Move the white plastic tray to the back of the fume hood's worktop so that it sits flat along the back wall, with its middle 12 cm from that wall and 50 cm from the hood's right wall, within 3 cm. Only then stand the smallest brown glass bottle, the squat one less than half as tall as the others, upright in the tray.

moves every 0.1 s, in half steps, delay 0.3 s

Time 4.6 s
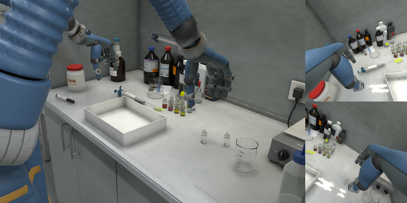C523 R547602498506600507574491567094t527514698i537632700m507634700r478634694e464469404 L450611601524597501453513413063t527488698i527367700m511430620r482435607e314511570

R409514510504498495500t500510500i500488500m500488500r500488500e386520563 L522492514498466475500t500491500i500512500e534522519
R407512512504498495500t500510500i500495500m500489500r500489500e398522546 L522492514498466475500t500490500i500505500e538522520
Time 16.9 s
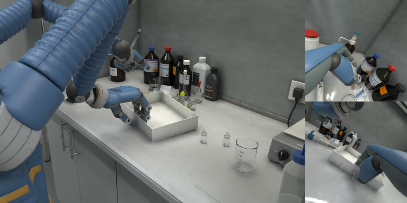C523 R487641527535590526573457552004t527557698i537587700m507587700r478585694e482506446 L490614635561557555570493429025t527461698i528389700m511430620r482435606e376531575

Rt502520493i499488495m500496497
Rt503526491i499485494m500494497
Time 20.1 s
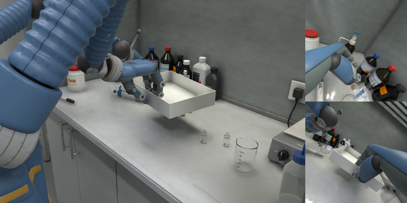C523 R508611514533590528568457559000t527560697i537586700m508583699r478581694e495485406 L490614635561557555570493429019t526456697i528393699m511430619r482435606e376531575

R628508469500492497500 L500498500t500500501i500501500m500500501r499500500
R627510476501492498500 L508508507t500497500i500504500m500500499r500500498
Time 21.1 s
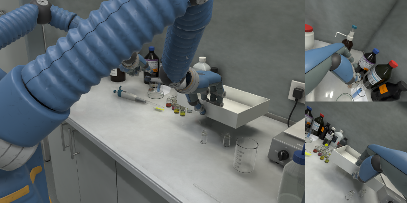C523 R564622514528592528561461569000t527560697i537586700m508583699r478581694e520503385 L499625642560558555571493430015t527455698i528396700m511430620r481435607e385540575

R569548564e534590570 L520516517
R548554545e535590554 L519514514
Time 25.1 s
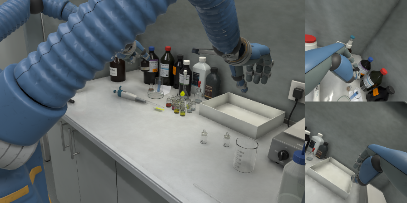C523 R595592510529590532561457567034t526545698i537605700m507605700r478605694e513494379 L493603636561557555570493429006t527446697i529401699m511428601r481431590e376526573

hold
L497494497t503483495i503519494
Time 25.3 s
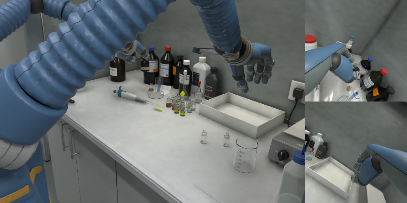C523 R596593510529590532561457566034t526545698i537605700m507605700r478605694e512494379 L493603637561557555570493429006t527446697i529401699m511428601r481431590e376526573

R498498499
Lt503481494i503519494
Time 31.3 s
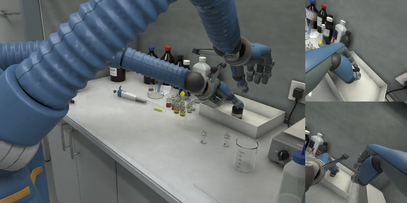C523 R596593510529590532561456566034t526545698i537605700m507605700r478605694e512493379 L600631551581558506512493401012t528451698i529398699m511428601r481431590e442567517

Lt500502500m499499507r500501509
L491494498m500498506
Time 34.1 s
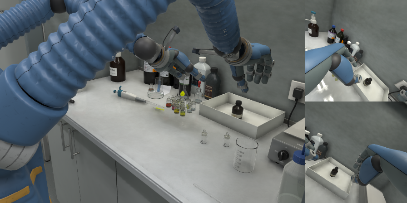C523 R596593510530590532561456566034t526545698i537605700m507605700r478605694e512493379 L554598547582558506512493401025t526461698i527390700m511430619r481435606e410522548

hold
hold
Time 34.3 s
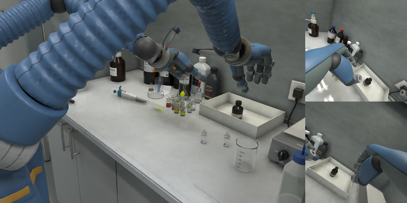C523 R596593510529590532561456566034t526545698i537605700m507605700r478605694e512493379 L554598547581558506512493401025t526461698i527390700m511430619r481435606e410522548

hold
hold
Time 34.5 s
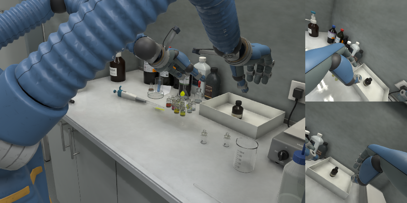C523 R596593510529590532561456566034t526545698i537605700m507605700r478605694e512493379 L554598546581558506512493401025t526461698i527390700m511430619r481435606e410522548

done
